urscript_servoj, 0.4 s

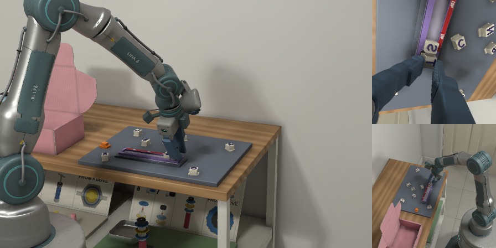R joints 46 14 120 22 31 40, 419 -334 54, 34 -8 -94, 91 -21 35, 19. Torso joints 68. Base. Camera -1210 -671 739, 92 18 -34, 18 -98 -2
servoj([0.7995, 0.2465, 2.0866, 0.3757, 0.5354, 0.6991])
rq_move(201)
set_torso([0.068])
set_base([0.000, 0.000, 0.0000])

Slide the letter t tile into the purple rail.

servoj([0.8257, 0.2312, 2.1497, 0.5640, 0.4541, 0.4973])
rq_move(207)
set_base([0.000, 0.000, 0.0001])
